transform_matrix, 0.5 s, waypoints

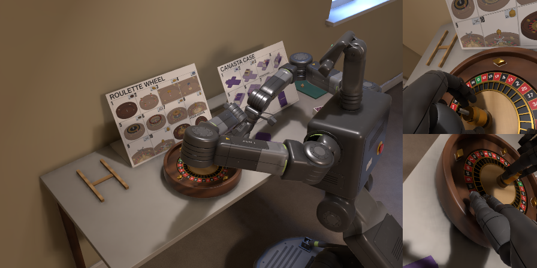R 388 28 819, -6 -16 -99, 38 91 -17, 30, tips 55 104 74, 27 143 97, 4 153 102, -18 145 97, -40 123 85. L 465 186 863, 1 0 -100, -82 -57 0, 37, tips 15 -21 124, 24 -73 125, 6 -73 125, -10 -40 65, -22 -40 57. Base. Camera -211 1104 1824, 48 -64 -60, -80 -60 1
right matrix: -0.923 0.379 -0.063 0.388 0.384 0.910 -0.159 0.028 -0.003 -0.171 -0.985 0.819; gripper: 0.030; thumb: 0.055 0.104 0.074; index: 0.027 0.143 0.097; middle: 0.004 0.153 0.102; ring: -0.018 0.145 0.097; little: -0.040 0.123 0.085
left matrix: 0.571 -0.821 0.006 0.465 -0.821 -0.571 -0.001 0.186 0.005 -0.004 -1.000 0.863; gripper: 0.037; thumb: 0.015 -0.021 0.124; index: 0.024 -0.073 0.125; middle: 0.006 -0.073 0.125; ring: -0.010 -0.040 0.065; little: -0.022 -0.040 0.057
base: 0.000 0.000 0.000

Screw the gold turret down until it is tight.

right matrix: -0.923 0.379 -0.065 0.387 0.384 0.909 -0.161 0.028 -0.002 -0.174 -0.985 0.818; gripper: 0.029; thumb: 0.056 0.104 0.074; middle: 0.004 0.152 0.103; ring: -0.018 0.145 0.098
left matrix: 0.991 0.132 -0.004 0.464 0.132 -0.991 0.005 0.185 -0.003 -0.005 -1.000 0.862; thumb: 0.015 -0.022 0.124; middle: 0.006 -0.072 0.125; ring: -0.010 -0.040 0.066; little: -0.021 -0.039 0.059
